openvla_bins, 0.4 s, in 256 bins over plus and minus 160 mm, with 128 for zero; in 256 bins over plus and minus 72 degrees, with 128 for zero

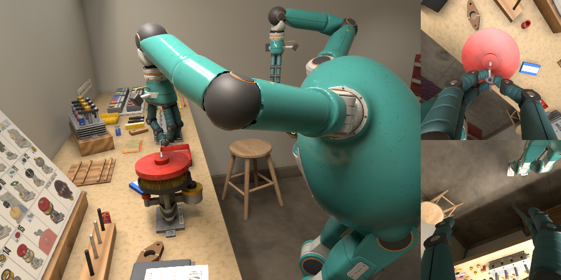R 275 -265 1405, 7 93 37, -26 38 -89, 126, tips 0 -75 146, 12 74 147, -12 74 147. L -111 -5 835, 7 93 37, -76 -18 62, 5, tips 0 13 145, 12 -10 146, -12 -8 146. Base. Camera 1374, -6 -93 -37

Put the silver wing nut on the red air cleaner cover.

128 128 128 128 128 128 255 128 128 128 128 128 128 128 128 128 120 139 120 126 133 128 0 128 128 128 128 128 128 128 128 128 128 128 128
